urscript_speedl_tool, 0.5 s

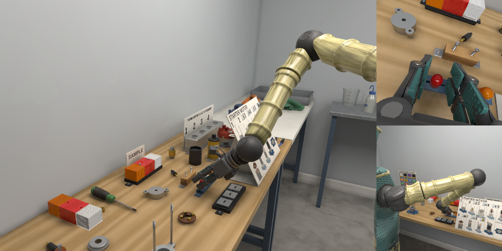R 64 526 989, -65 68 34, 47 0 88, 36. Camera 1435, 1 31 95, 100 -3 0

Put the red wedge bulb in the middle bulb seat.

speedl(in_tool([-0.001, -0.001, 0.001, -0.01, 0.00, -0.01]), a=5)
rq_move(219)
